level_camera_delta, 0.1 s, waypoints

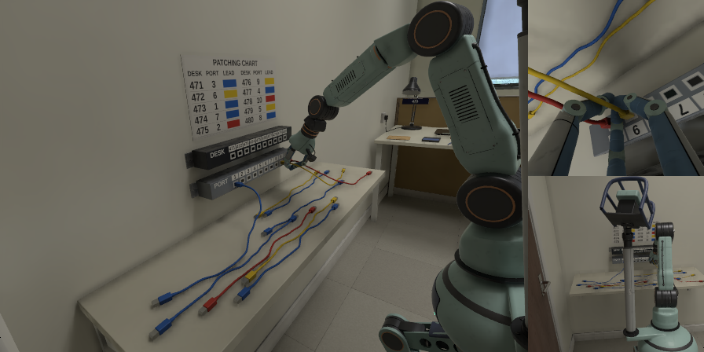R 77 300 958, -42 84 34, -86 -49 13, 5, tips 0 -10 147, 4 1 142, -14 10 151. Base. Camera 413, -2 33 94, 100 6 0

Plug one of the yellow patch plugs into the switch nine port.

R505506497500499501499t500502500i493497496m509510498 B500500500
